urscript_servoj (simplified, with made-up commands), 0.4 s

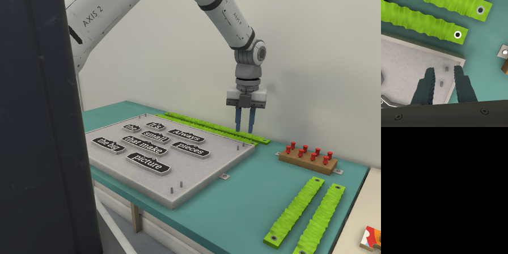R joints 82 45 85 1 50 -29, 149 -612 876, 1 0 -100, -81 -59 -1, 26. Torso joints 482. Base. Camera -386 -16 1183, 75 -55 -36, -59 -80 0
servoj([1.4298, 0.7895, 1.4768, 0.0117, 0.8763, -0.4979])
rq_move(194)
set_torso([0.482])
set_base([0.000, 0.000, 0.0000])

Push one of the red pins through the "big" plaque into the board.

servoj([1.5645, 0.8648, 1.3281, 0.0026, 0.9448, -0.3254])
set_base([0.000, 0.000, 0.0004])
